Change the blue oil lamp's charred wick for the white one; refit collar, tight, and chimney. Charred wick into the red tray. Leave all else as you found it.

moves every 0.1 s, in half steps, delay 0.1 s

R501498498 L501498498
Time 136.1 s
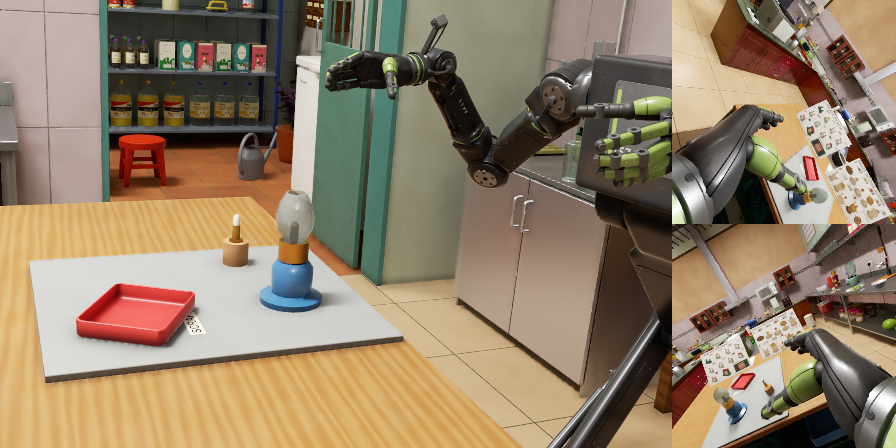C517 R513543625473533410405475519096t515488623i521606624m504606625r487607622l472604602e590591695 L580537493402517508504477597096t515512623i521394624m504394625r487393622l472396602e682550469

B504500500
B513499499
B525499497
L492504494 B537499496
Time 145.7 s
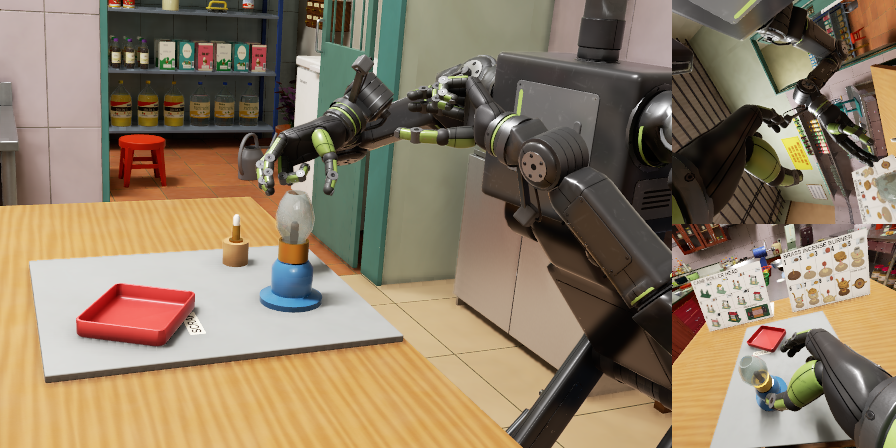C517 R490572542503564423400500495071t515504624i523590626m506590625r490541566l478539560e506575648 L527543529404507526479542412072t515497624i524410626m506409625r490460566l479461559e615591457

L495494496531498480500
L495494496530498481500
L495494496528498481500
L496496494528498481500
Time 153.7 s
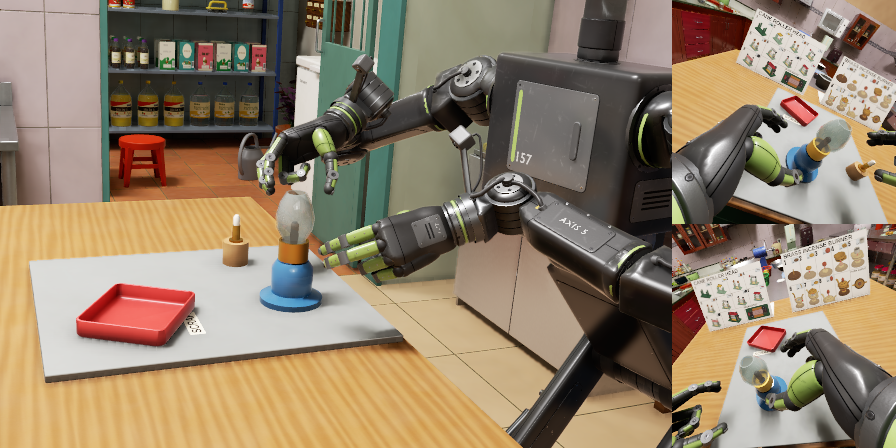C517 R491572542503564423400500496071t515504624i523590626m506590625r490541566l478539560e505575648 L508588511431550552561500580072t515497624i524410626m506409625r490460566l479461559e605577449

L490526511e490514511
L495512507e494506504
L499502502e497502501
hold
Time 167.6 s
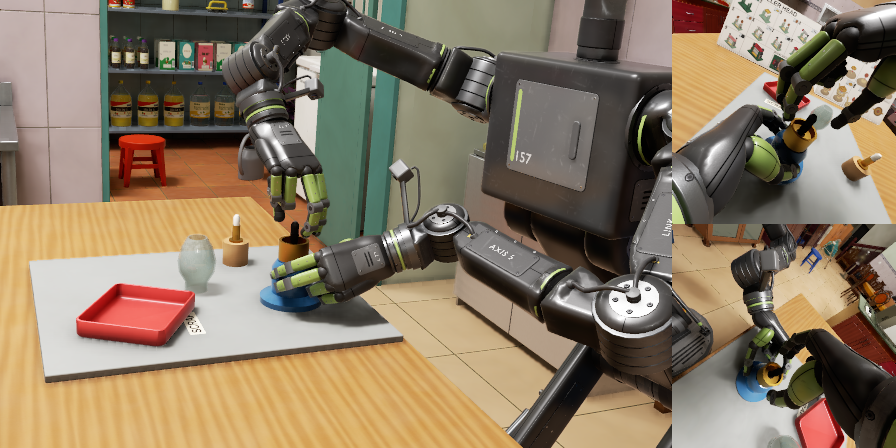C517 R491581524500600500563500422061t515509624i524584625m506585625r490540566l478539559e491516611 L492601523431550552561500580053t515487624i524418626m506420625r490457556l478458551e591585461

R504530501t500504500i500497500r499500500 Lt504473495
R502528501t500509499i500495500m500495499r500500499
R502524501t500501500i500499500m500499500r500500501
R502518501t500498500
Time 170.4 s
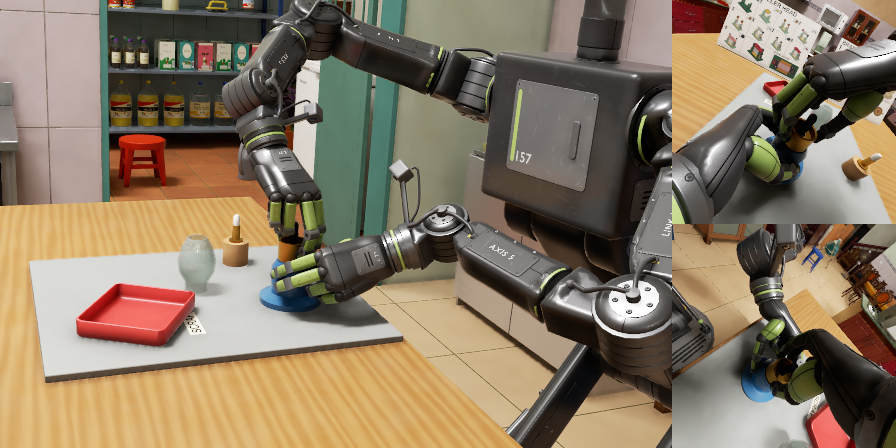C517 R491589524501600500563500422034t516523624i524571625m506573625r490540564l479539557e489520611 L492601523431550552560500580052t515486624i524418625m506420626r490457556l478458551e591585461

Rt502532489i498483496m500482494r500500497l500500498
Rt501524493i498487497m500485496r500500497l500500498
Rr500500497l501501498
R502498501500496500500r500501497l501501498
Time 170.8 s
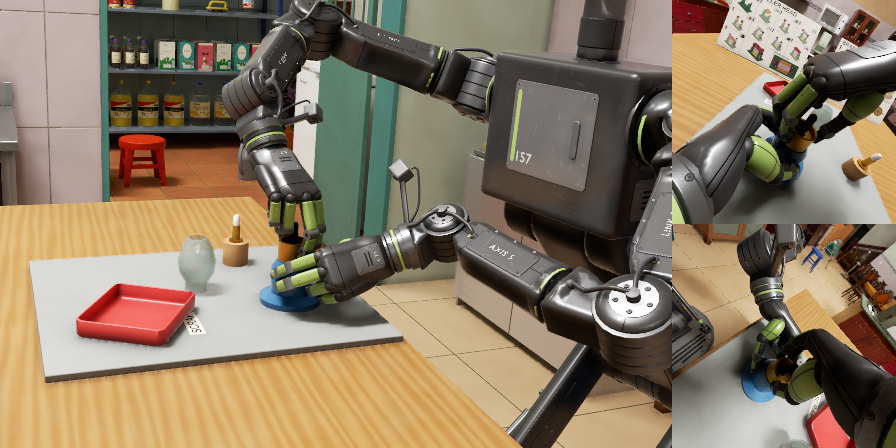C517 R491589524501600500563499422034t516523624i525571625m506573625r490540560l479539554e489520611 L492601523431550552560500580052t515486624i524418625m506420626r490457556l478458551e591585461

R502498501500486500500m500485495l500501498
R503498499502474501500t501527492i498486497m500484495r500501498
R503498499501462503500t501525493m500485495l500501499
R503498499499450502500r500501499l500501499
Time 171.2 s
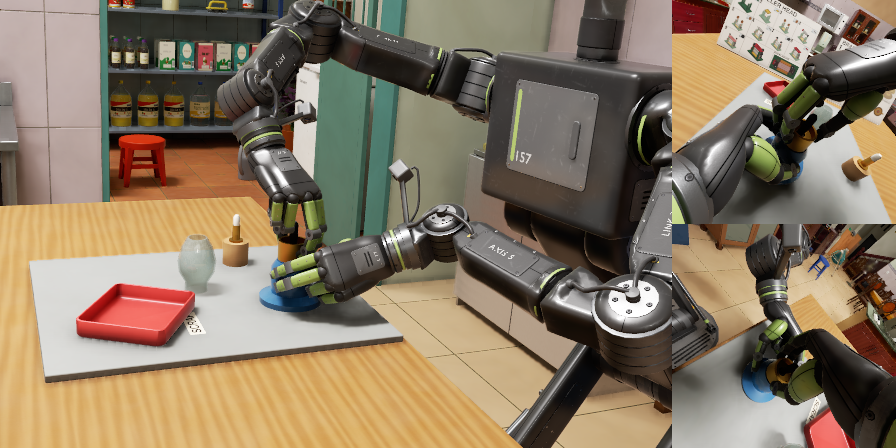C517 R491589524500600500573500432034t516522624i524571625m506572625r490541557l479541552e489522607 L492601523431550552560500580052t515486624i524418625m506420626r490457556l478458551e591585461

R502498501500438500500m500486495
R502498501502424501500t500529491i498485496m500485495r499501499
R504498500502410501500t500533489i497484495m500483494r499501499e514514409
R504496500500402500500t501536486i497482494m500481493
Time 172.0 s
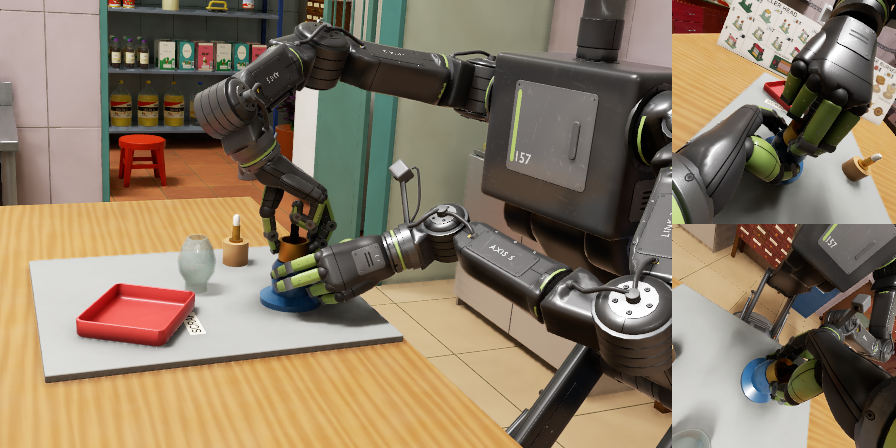C517 R491589524500600500586500550034t517522624i524570625m506571625r490543556l478542551e496529575 L492601522431550552560500580052t515486624i524418625m506420625r490457556l478458551e591585461

R506496502500400500500
R504496501502398501500e522478470
R504496501501398503500
R506496502500398500500
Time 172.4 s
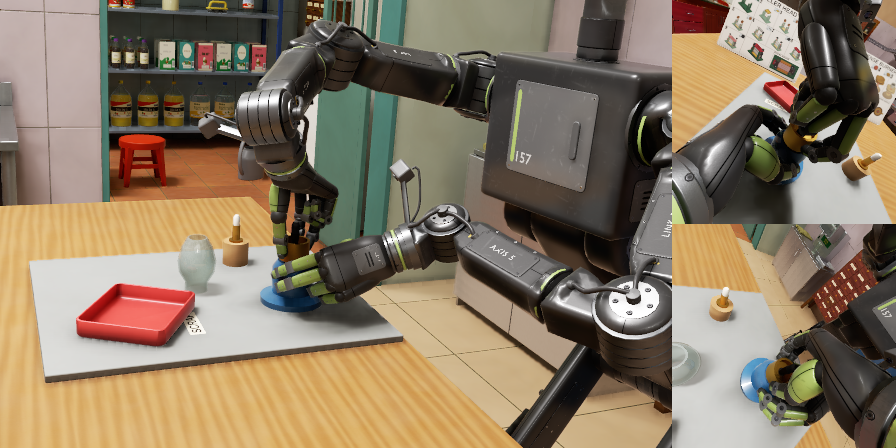C517 R491589524500600500528500596034t517522624i524569625m506571625r490543556l478542551e500524569 L492601523431550553561500580052t515486624i524419625m506420625r490457556l478458551e591585461

R506496502500400500500
R503496503500400500500
R503496503500398500500
R503496503498398499500t498536486e492462540
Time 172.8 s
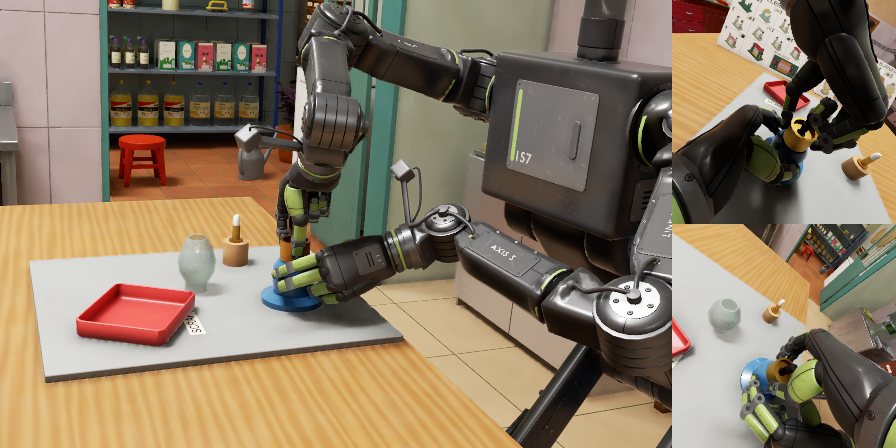C517 R491589524500600500454500589034t517522624i525569625m506571625r490543556l478542551e499518573 L493601523431550553561500580052t515487624i524419625m506420625r490457556l478458551e591585461

R503496503498400499500
R503496503500400500500
R502496505500400500500
R502496505498398499500
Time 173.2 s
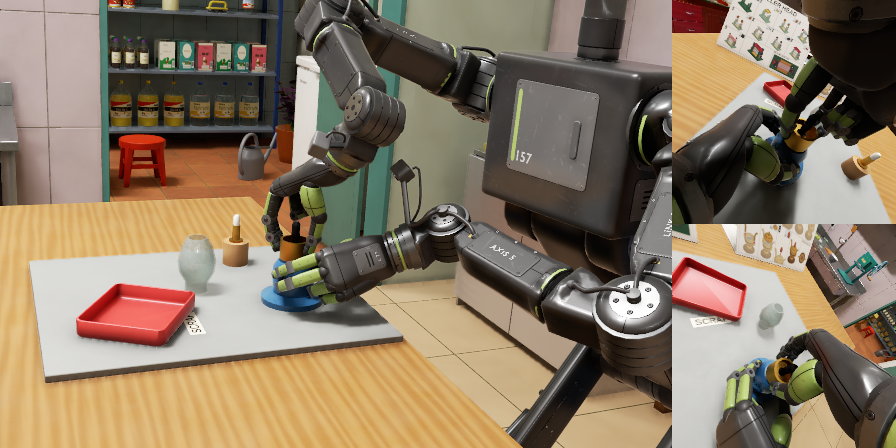C517 R491589523500600501406500533034t516522624i525569625m506571625r490543556l478542551e496512585 L492601523431550553561500580052t515487624i524419625m506420625r490457556l478458551e591585461

R502496505498398499500
R502496505498398499500
R502496505498400499500e487506600
R502498505499402497500
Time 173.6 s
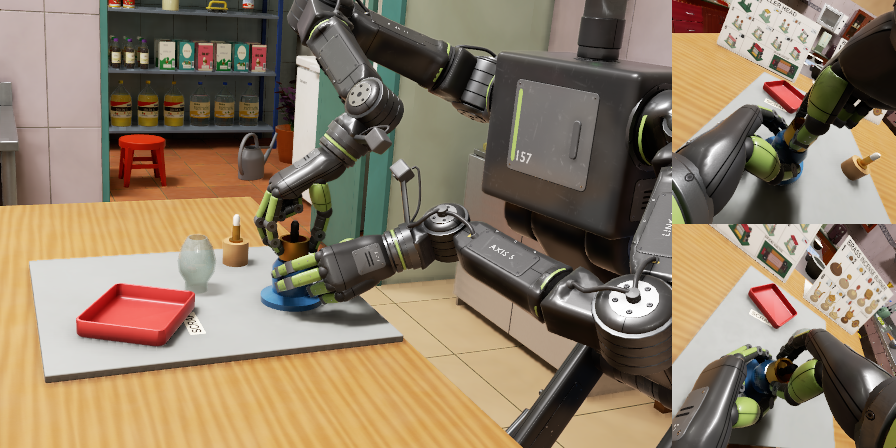C517 R491589523500600501409500459034t516522624i525569625m506571625r490543556l478542551e492512605 L492601523431550553561500580052t516487624i524419625m506420625r490457556l478458551e591585461

R502498505499404497500
R500498504498412499500e500510564
R500498504498424499500e505496538
R501498503499434497500
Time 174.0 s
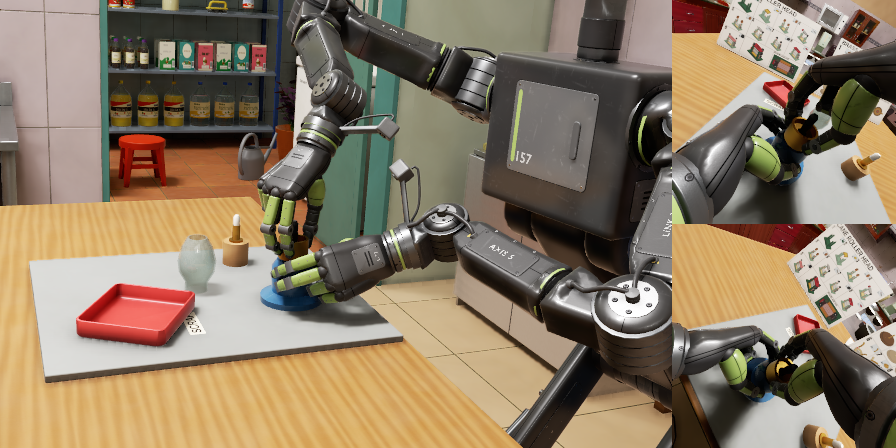C517 R491589524500600501456501410034t516522624i525570625m506572625r490543556l478542551e492514617 L492601523431550552560500580052t516487624i524419625m506420625r490457556l478458551e591585461

R501498503498444499500
R499498502496466499500
hold
hold
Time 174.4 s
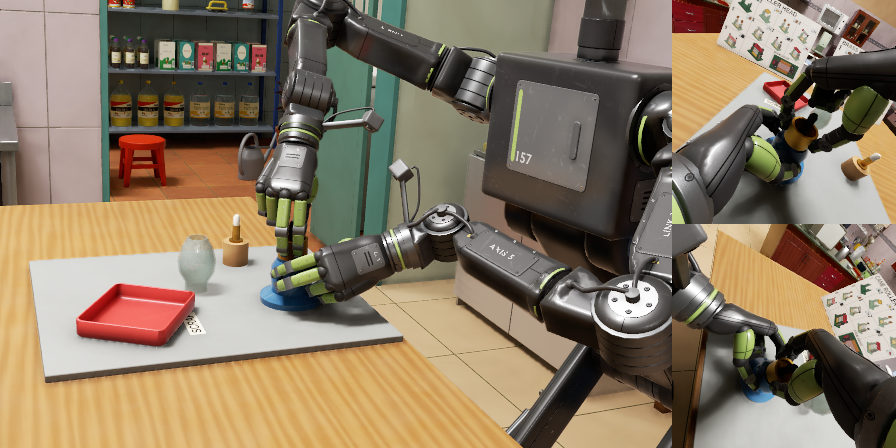C517 R491589524500600500487500401033t516522624i525570625m506572625r490543556l478542551e491516620 L492601523431550552560500580052t517487624i524419625m506420625r490457556l478458551e590585461

R502498501500500500500
Rt498535487
R502498501
hold
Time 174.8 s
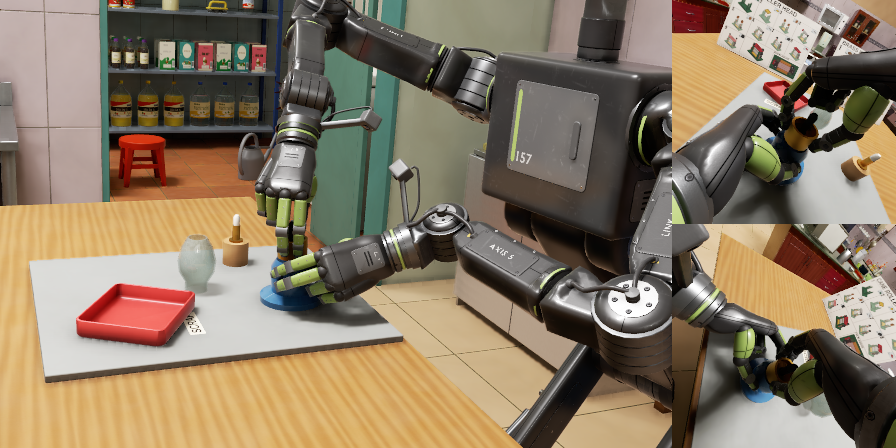C517 R491588524500600500487500401033t516522624i525570625m506572625r490543556l478542551e491516620 L492601523431550552560500580052t517487624i524419625m506420625r490457556l478458551e590585461

hold
Rt498531490i497485496m500484495
Rt499513497i499494499m500493498 Lt501462489
Rt500499500i500501500m500501500
Rt500497500i500503500m500503500
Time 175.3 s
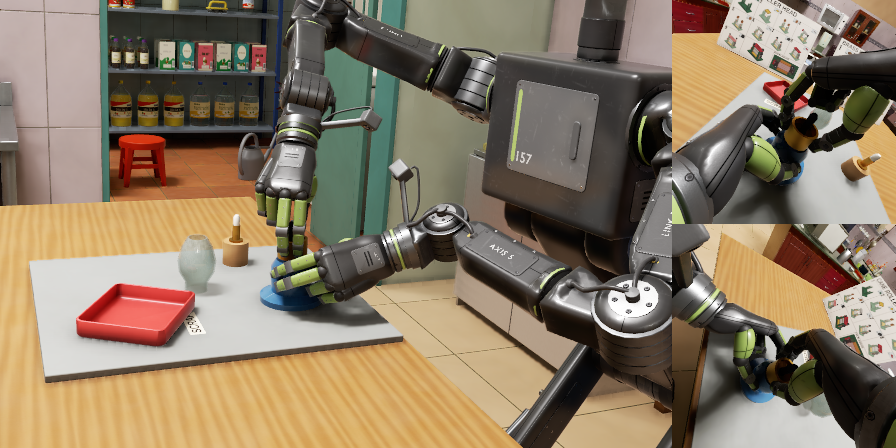C517 R491588524500600500487500401035t516521624i525570625m506572625r490543556l478542551e491516620 L492601523431550552560500580052t517487624i524419625m506420625r490457556l478458551e590585461

Rt499496500i500504500m500504500
Rt498494500i499506500m500506500r500499504l500499503
Rt498496500i499506500m500503500r500499503
Rt499499500i499502500r500498506l501498506
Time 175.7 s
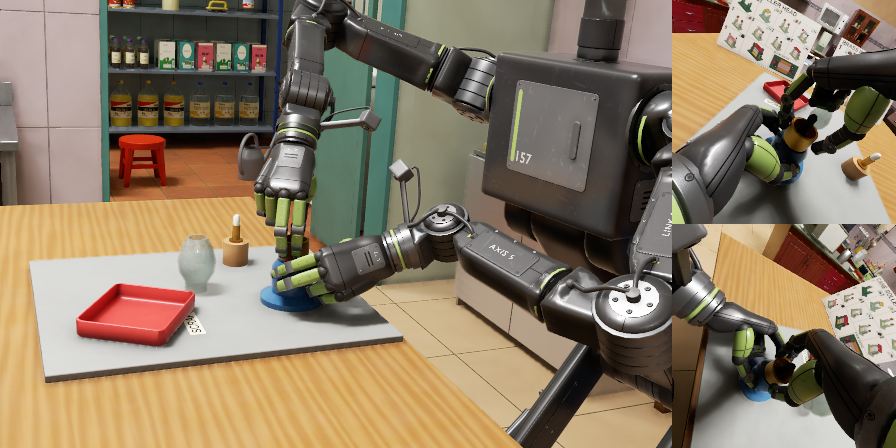C517 R491589524500600500487500401046t516516624i524576625m506578626r490542558l478541552e491516620 L492601523431550553561500580052t515487624i524419625m506420626r490457556l478458551e591585461

Rm500499500r500499504l500499504
Rl500500503
R503498499500502500500r500500502l500500502
R504498500500522500500r500500502e498506499
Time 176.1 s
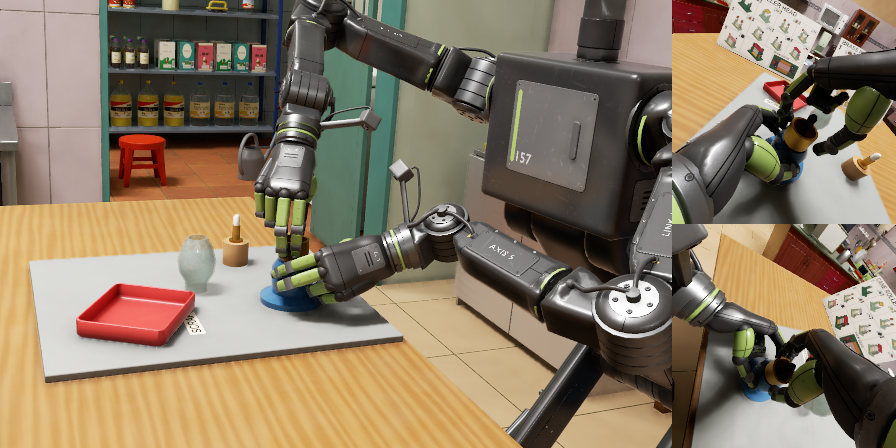C517 R491589524500600500487500401047t515516624i524577625m506578626r490541562l478540557e491516620 L492601523431550552561500580052t515487624i524419625m506420626r490457556l478458551e591585461

R504500501502548501500r500500502e494518500
R502500501502562501500r500500502l501500501e491526490
R501496498500574500500
R503496499500584500500
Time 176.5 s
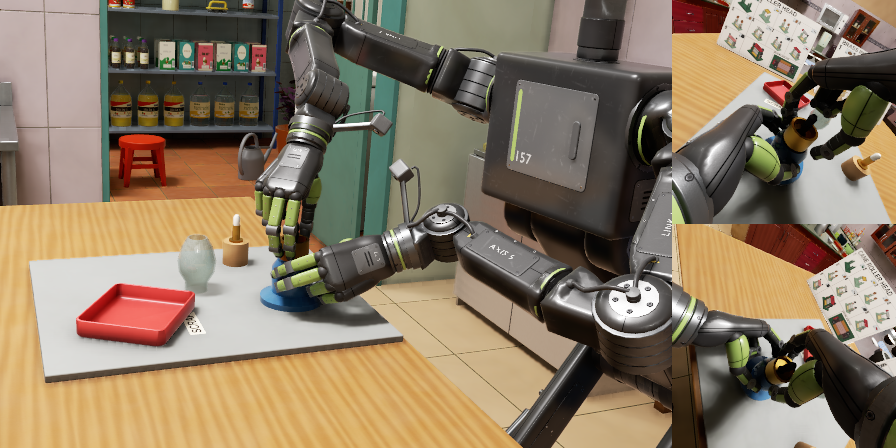C517 R491589524500600501452501412047t515516624i524577625m506577626r490541565l479539559e490520617 L492601523431550552561500580052t515487624i524419625m506420626r490457556l478458551e591585461

R503498497499590502500l500500501
R503498497499598502500
R503498499500602500500
R503498499502602501500e515492401
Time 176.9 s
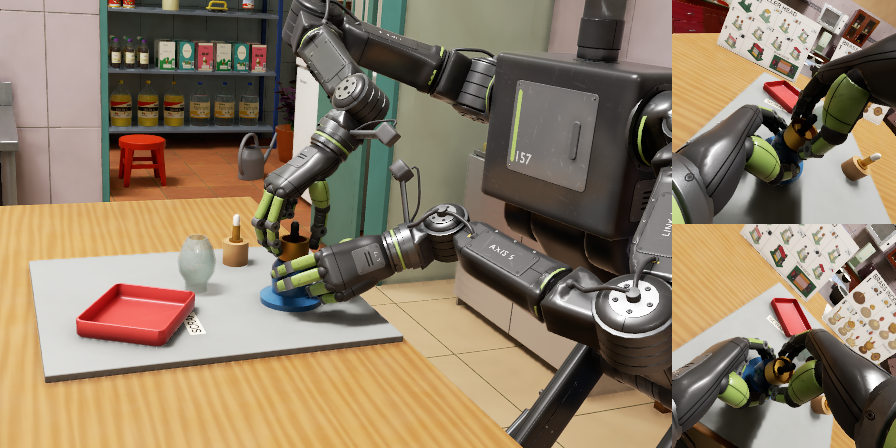C517 R491589524500600499406500465047t515516624i524577625m506577626r490541566l479539560e491518600 L492601523431550552561500580052t515487624i524419625m506420626r490457556l478458551e591585461

R504498500502602501500
R504498501502604501500
R504500501501604498500e530494419
R502498501501602498500
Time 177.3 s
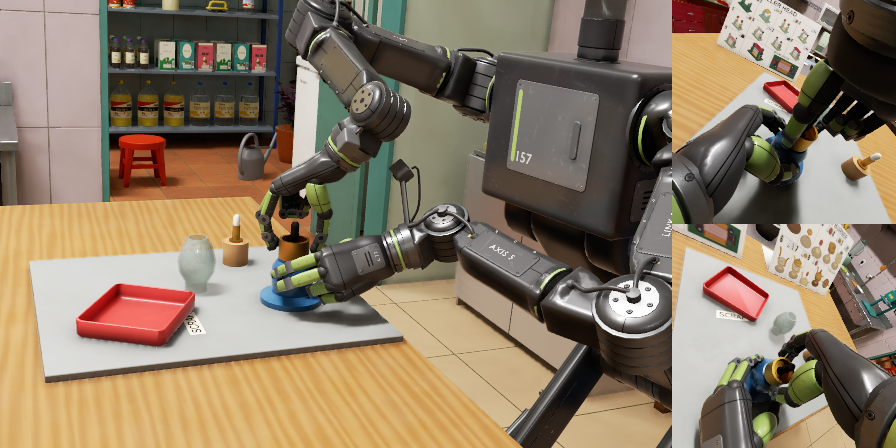C517 R491589524500600500409500541047t515516624i524577625m506577626r490541566l479539560e495518582 L492601523431550553561500580052t515487624i524419625m506420626r490457556l478458551e591585461

R502496501502602501500
R502500501502602501500e522510451
R502500501500602500500
R502496501499602502500
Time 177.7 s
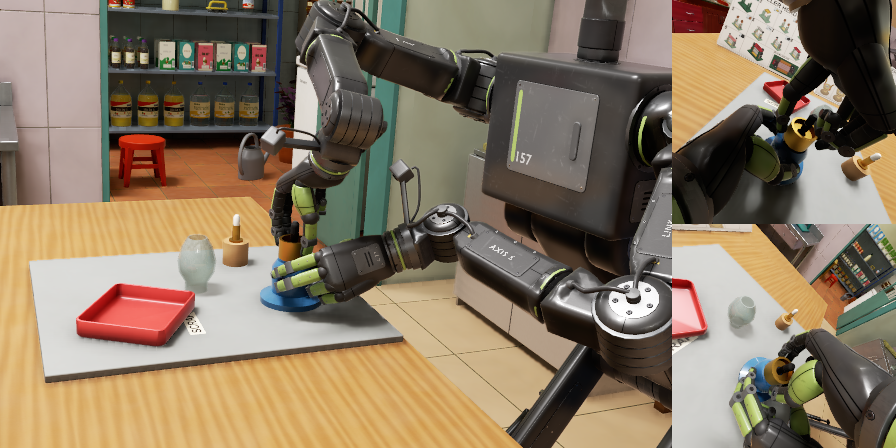C517 R491589524500600500465500594047t515516624i524577625m506577626r490541566l479539560e500520571 L492601523431550553561500580052t515487624i524419625m506420626r490457556l478458551e591585461

R501498503500600500500
R499498502500600500500e498524495
R499500502499602502500
R502498501499602502500
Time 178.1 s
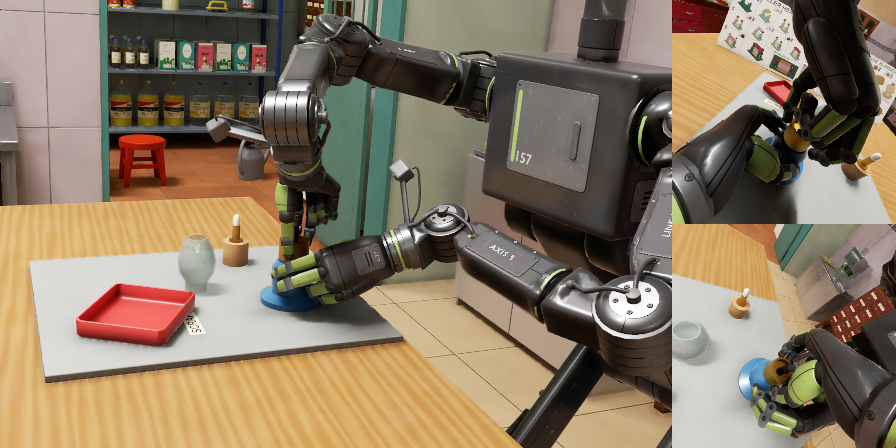C517 R491589524500600500541500591047t515516624i524577625m506577626r490541566l479539560e499526570 L492601523431550553561500580052t515487624i524419625m506420626r490457556l478458551e591585461

R501500503500602500500
R501498503500602500500
R501498503500602500500
R501498503500602500500
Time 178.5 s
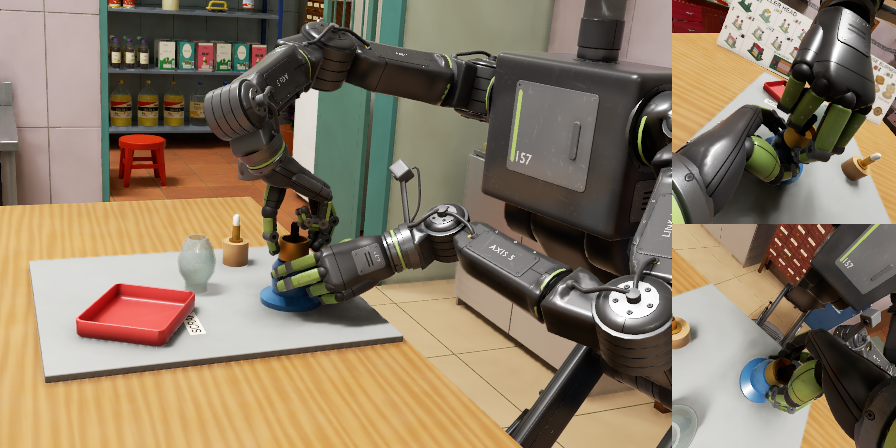C517 R491589524500600500593500536047t515516624i524577625m506577626r490541566l479539560e493528581 L492601523431550553561500580052t515487624i524419625m506420626r490457556l478458551e591585461

R501498503497602501500
R502498501497602501500
R502498501499602502500
R502498501499602502500
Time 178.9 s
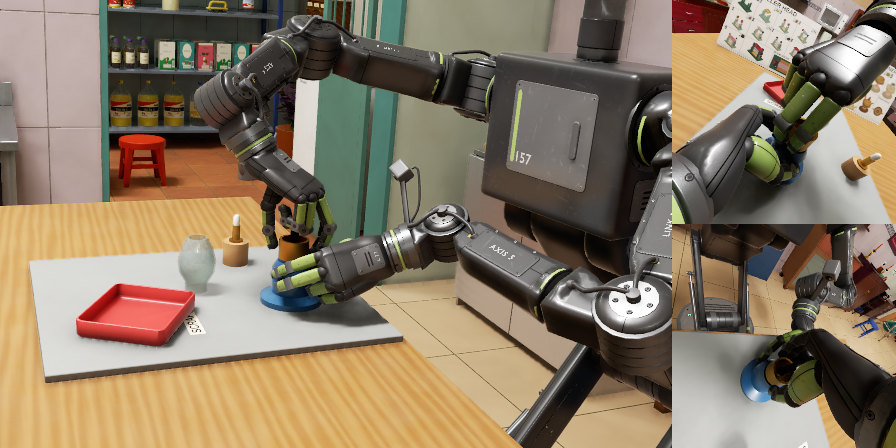C517 R491589524500600500591500459047t515516624i524577625m506577626r490541566l479539560e489525602 L492601523431550553561500580052t515487624i524419625m506420626r490457556l478458551e591585461

R504498501498582499500
R504498501498540499500
Lt504462489
R503498499499500502500
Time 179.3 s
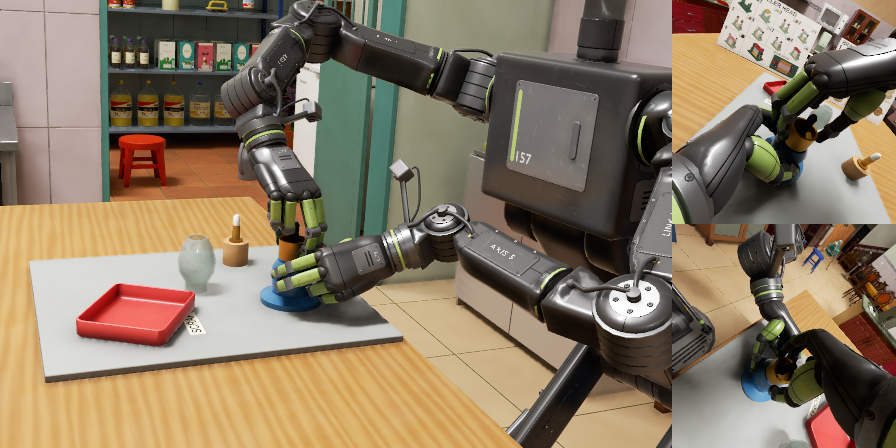C517 R491589524501600500563499422047t515516624i524577625m506577626r490541566l479539560e489521611 L492601523431550552561500580052t515487624i524419625m506420626r490457556l478458551e591585461

hold
hold
Rt500505500i500495500m500495500
hold
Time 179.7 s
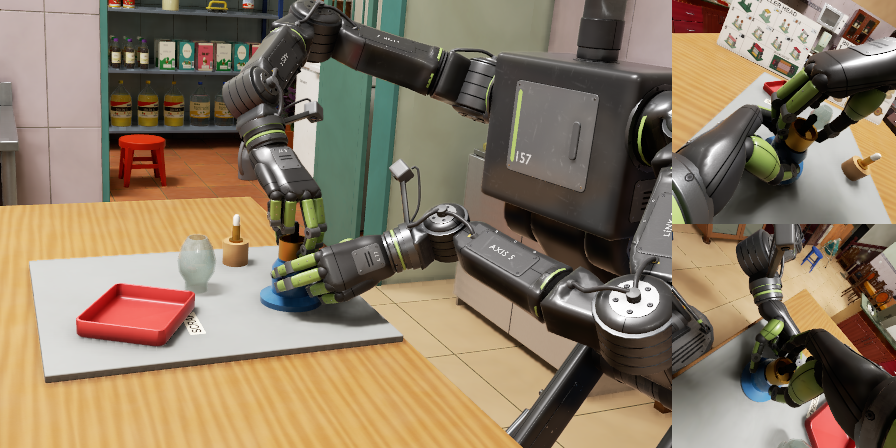C517 R491589524500600500563500422045t515517624i524576625m506576626r490541566l479539560e489521611 L492601523431550553561500580052t515487624i524419625m506420626r490457556l478458551e591585461

Rt500505500i500495500m500495500
Rt500504500i500499500m500500499
Rt500505499i500497499m500497499
Rt501519496i499490498m500490497r500500498l500500498
Rt503531490i498483496m500483495r500500497
Rt503535487i498482495m500481493l501500497
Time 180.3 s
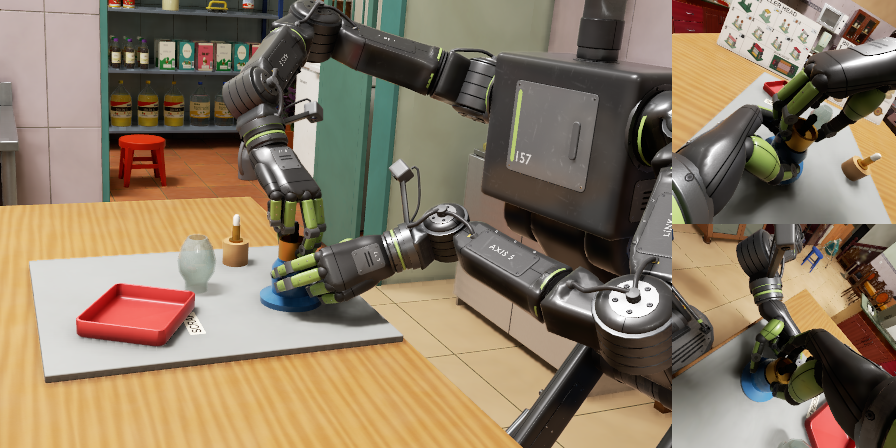C517 R491589524500600500563500422035t515522624i524572625m506573625r490541564l478539558e489521611 L492601523431550552561500580052t515487624i524419625m506420626r490457556l478458551e591585461

Rt503535487i498481495m499481493r500500497
Rr500500497l501501498
Rl501501498
Rr500500497l500500498
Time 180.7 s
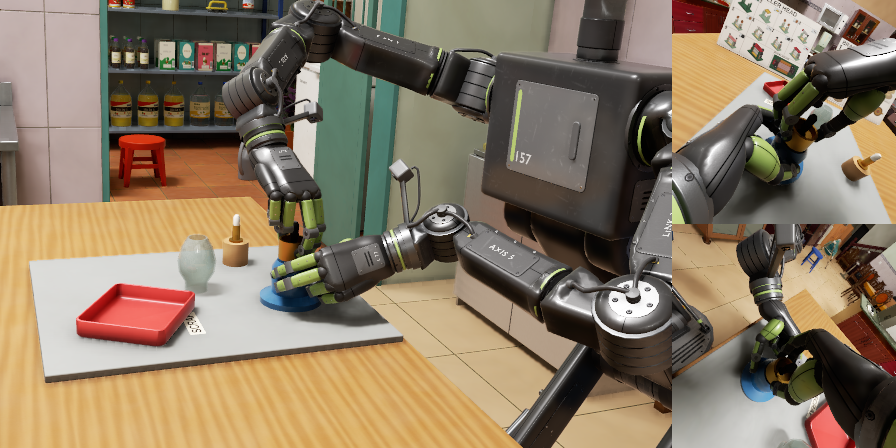C517 R491589524500600499563499422034t515523624i524571625m505572625r490541560l479540555e489521611 L492601523431550552561500580052t515487624i524419625m506420626r490457556l478458551e591585461

Rt503535487l500500498
hold
R503498499502490501500r500501498l500501498
R503498499502468501500
R502498501500440500500
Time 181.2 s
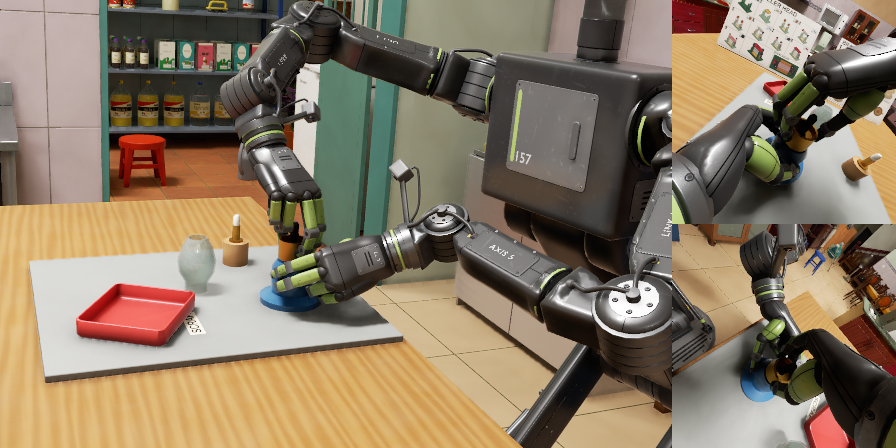C517 R491589524500600500571500430034t516523624i524571625m505572625r490541557l478541552e489523609 L492601523431550552560500580052t515487624i524419625m506420626r490457556l478458551e591585461

R502498501500414500500r499501499l500501499
R504498500502400501500 Lt505462489i498519497m500518495
R504498500502394501500e518516394
R504496501502394501500m501482494r500501499l500500499
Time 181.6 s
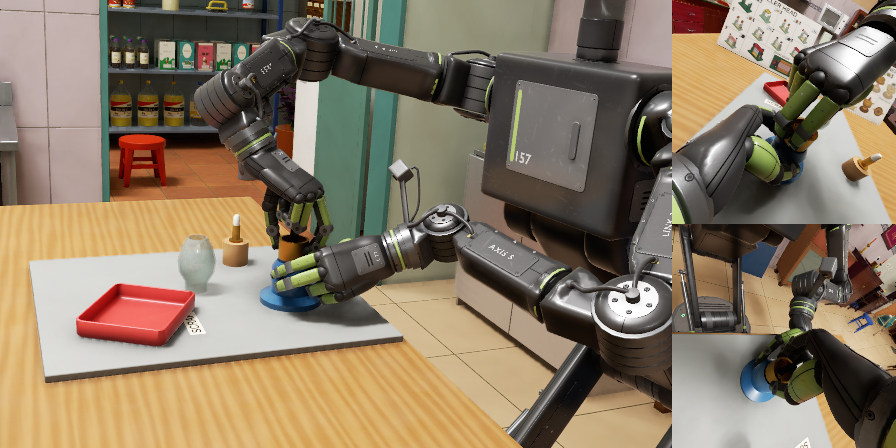C517 R491589524501600499600499493034t517522624i524571625m505572625r490542557l478542552e490528590 L492601523431550552560500580052t516487624i524419625m506420625r490457556l478458551e591585461

R506496502501394503500
R506496502499392502500
R504496501500392500500
R504496501502392501500
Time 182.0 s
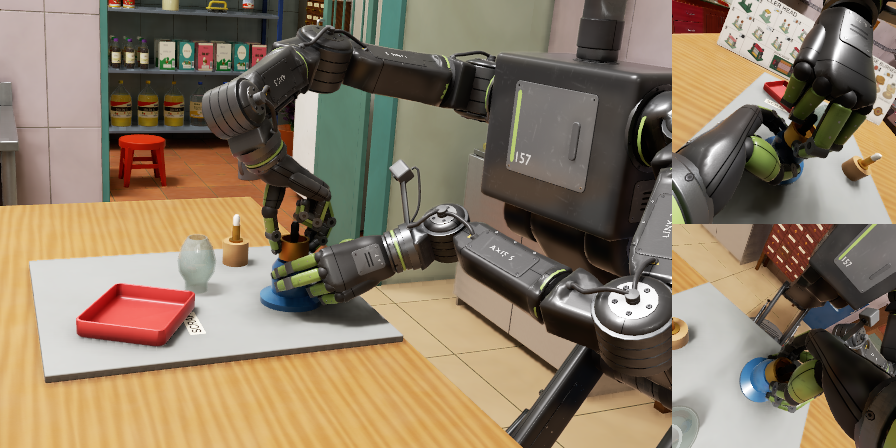C517 R491589524501600499574500568034t517522624i524570625m506571625r490543556l478542551e496529574 L492601523431550552560500580052t516487624i524419625m507421625r490457556l478458551e591585461

R504496501501392503500t500536486m499483494e523478466
R504496501499394502500e520462482
R503496503499394502500e515452493
R503496503499392502500
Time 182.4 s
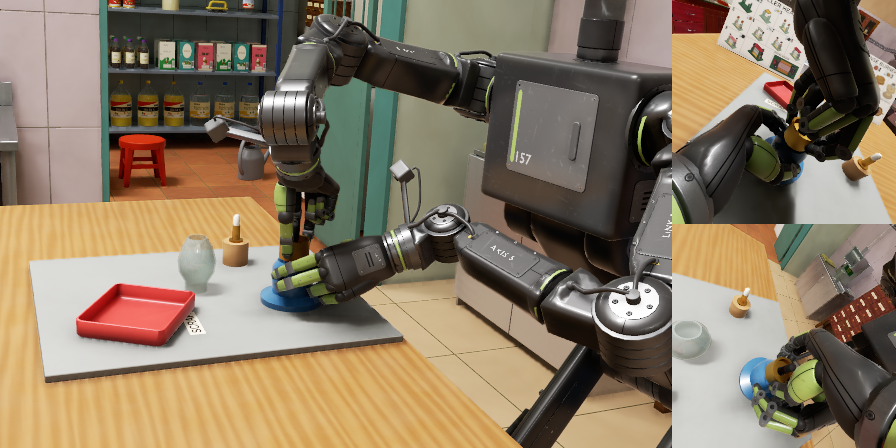C517 R491589524501600500502500600034t518522624i524571625m506571625r490543556l478542551e500522569 L492601523431550552560500580052t516487624i524419625m507421625r490457556l478458551e591585461

R501496503499392502500e501458520
R501496503499392502500t498536487
R501496503500392500500
R500496504498392499500
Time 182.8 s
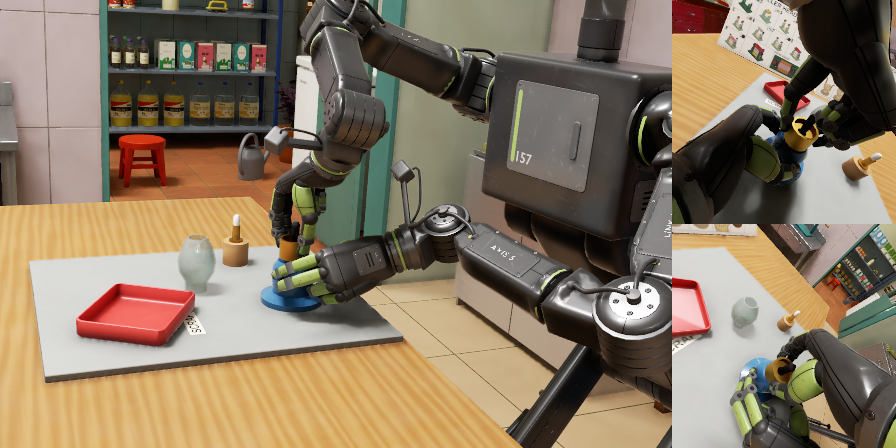C517 R491589523500600501429500570034t517522624i524571625m506571625r490543556l478542551e499514575 L492601522431550552560500580052t516487624i524419625m507421625r490457556l478458551e591585461

R500496504498392499500
R501496503498392499500
R503496503498392499500
R503496503498392499500
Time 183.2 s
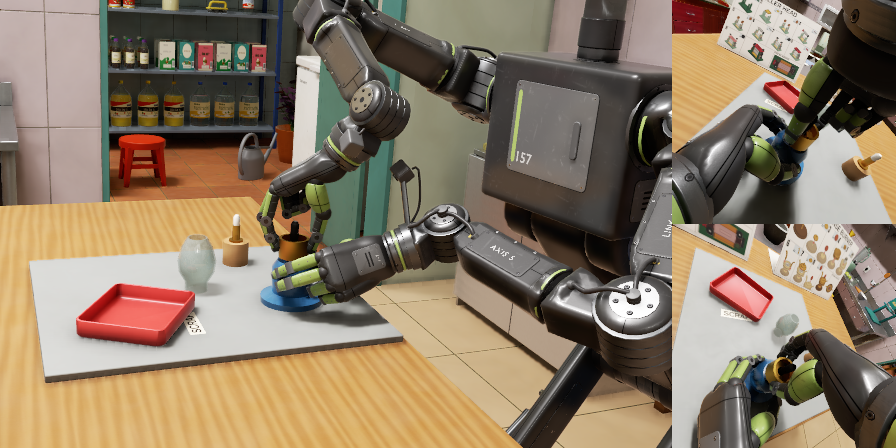C517 R491588523500600501400500497034t516522624i524571625m506571625r490543556l478542551e495511592 L492601523431550552560500580052t516487624i524419625m507421625r490457556l478458551e591585461

R503498503498392499500
R502498505498394499500
R502498505499400497500
R503498503499408497500t498536486e497514571
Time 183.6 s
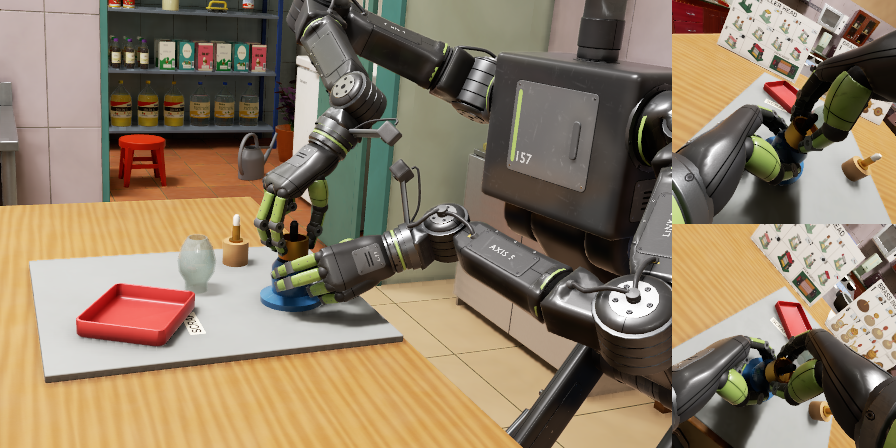C517 R491588524500600501431501427034t516522624i524571625m505571625r490543556l478542551e491514612 L492601523431550552560500580052t517487624i523419625m507421625r490457556l478458551e591585461

R503498503497420497500
R503500503497432497500
R503500503498438499500 Lt502461489i499518497m499516496
R503498503498456499500
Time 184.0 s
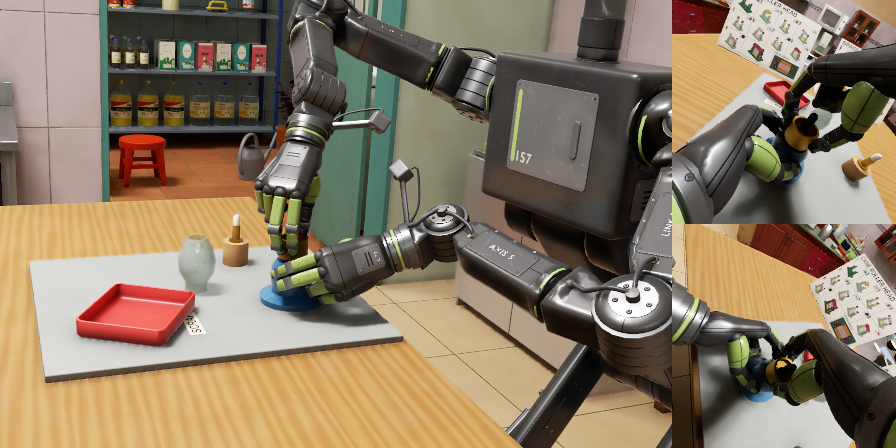C517 R491588524499600500479500402034t515522624i524571625m505572625r490543556l478542551e491516620 L492601523431550552560500580052t517487624i524419625m506421625r490457556l478458551e591585461

R501498503499480497500
hold
R504498501500500500500
hold
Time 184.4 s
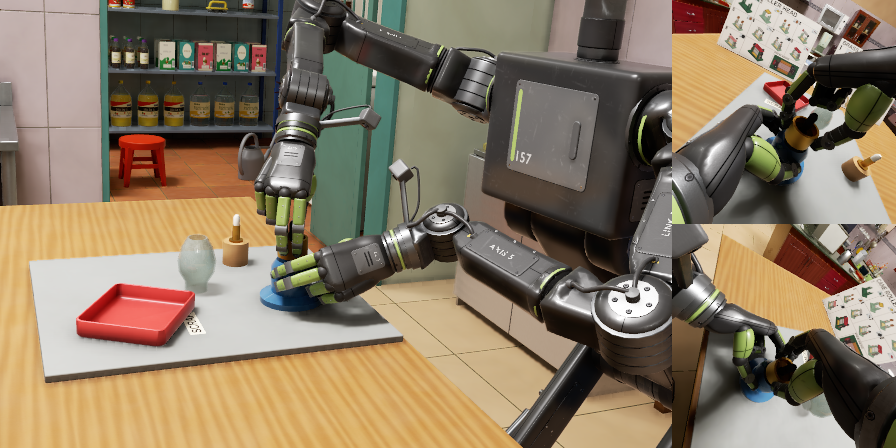C517 R491588524500600500488500401034t514522624i524571625m505572625r490543556l478542551e491518621 L492601523431550552560500580052t517487624i524419625m506421625r490457556l478458551e591585461

hold
R501498503t501534488i498483495m500483494 Lt501462489
Rt500517496i499492498m500492498
Rt500499500i500501500m500499500
Rt500498500i500502500m500502500
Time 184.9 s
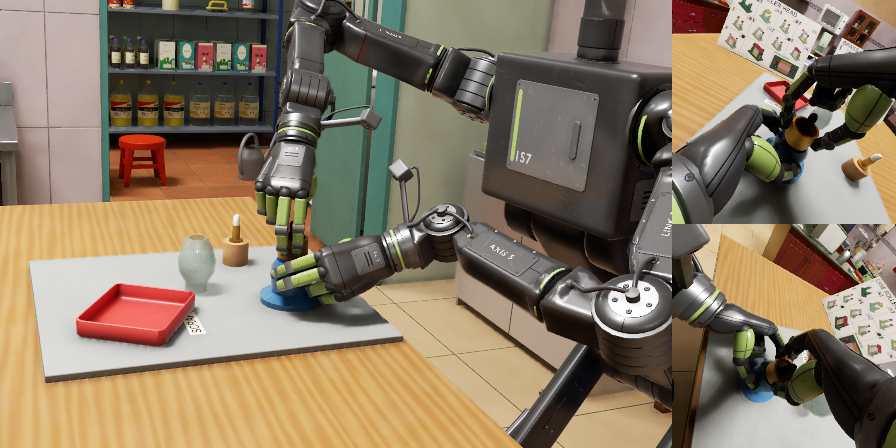C517 R491588524500600500487500401035t514522624i524571625m506573625r490543556l478542551e491518621 L492601523431550552560500580052t516487624i524419625m506421625r490457556l478458551e591585461

Rt499496500i500504500m500504500
Rt499493500i499506500m500506500r500499502l500499502
Rt500495500i499506500m500506500r500499504l500499503
Rt501498500i500502500m500501500r500497505l501498506
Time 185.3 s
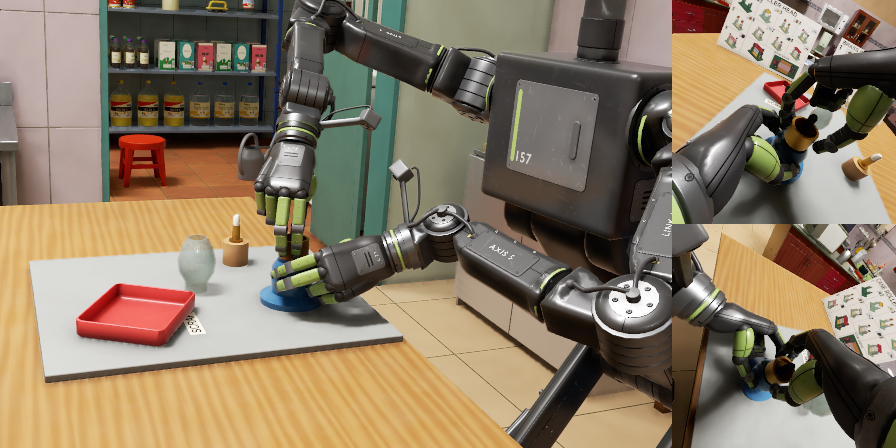C517 R491588524500600500487500401047t514516624i524577625m506578625r490542557l478541552e491518621 L492601523431550552560500580052t515487624i524419625m506420625r490457556l478458551e591585461

Rt501501500i500499500m501498500r500499506l501499504
Rr500500504l500500503
Rr500501503l500500502
R504498500500516500500r500500502
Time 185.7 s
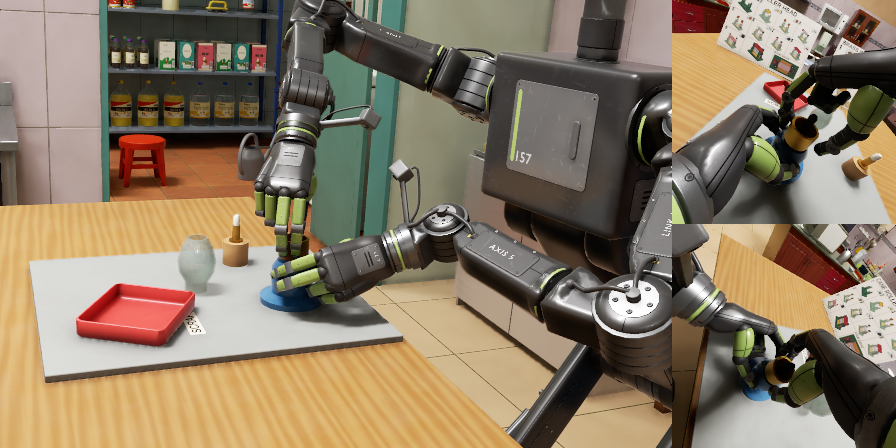C517 R491588524500600500487500401047t515516624i524577625m507577625r490541563l478540557e491518621 L492601523431550552560500580052t515487624i524419625m506420625r490457556l478458551e591585461

R504500500500542500500r500500502l501500501e497508497
R504500500502556501500l501500501e491526497
R500498500500566500500r500500501
R501496498500578500500
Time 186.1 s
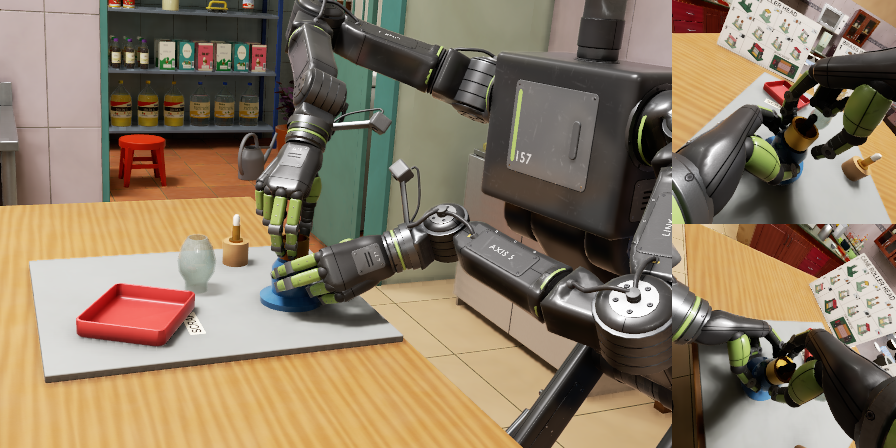C517 R491588524500600500457501410047t515516624i524577625m507577625r490541565l479540559e490520619 L492601523431550552560500580052t515487624i524419625m506420625r490457556l478458551e591585461

R503496497500588500500l500499501
R503498497500596500500
R503498499502600501500
R504498500502602501500
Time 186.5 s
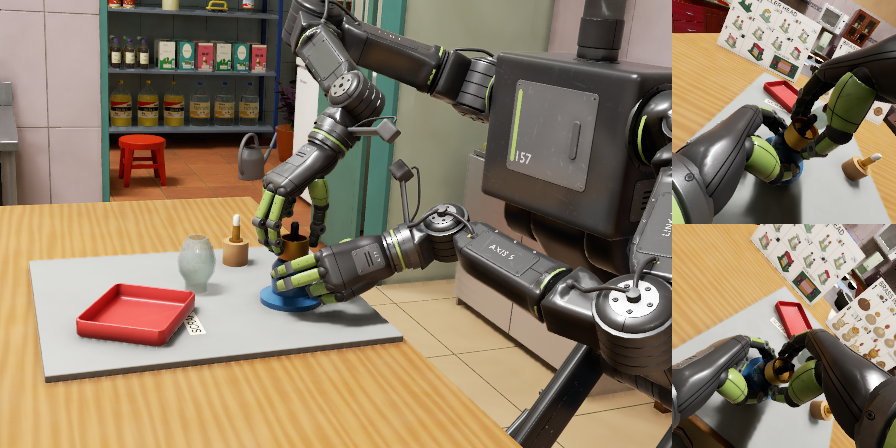C517 R491588524501600500410500457047t515516624i524577625m507577625r490541566l479539560e490518603 L492601523431550552560500580052t515487624i524419625m506420625r490457556l478458551e591585461

R504498500502602501500
R504500501502604501500
R504500501502604501500e529492415
R504498501500604500500
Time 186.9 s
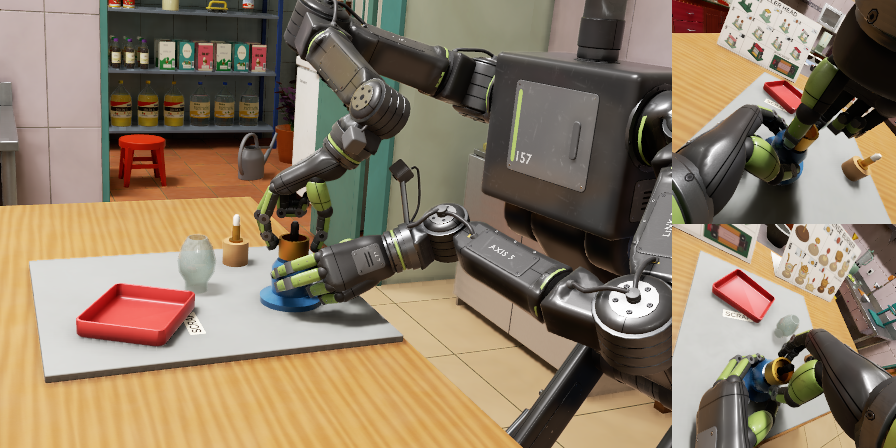C517 R491588524500600500406500534047t515516624i524577625m507577625r490541566l479539560e495518583 L492601523431550552560500580052t515487624i524419625m506420625r490457556l478458551e591585461

R502496501500602500500e525504437
R502500501501602498500e525504445
R502498501500602500500
R502498501500602500500
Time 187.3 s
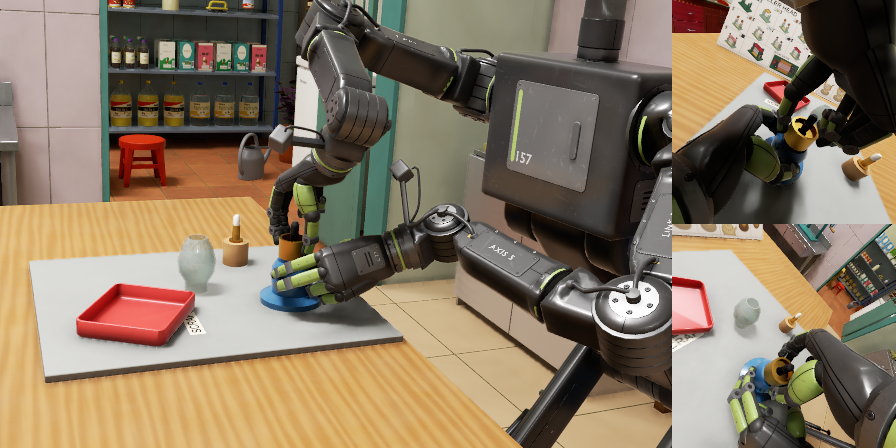C517 R491588524500600500458500591047t515516624i524577625m507577625r490541566l479539560e499520572 L492601523431550553561500580052t515487624i524419625m506420625r490457556l478458551e591585461

R502498501500602500500
R501498503500600500500
R501500503499600502500
R499500502499602502500e487518517
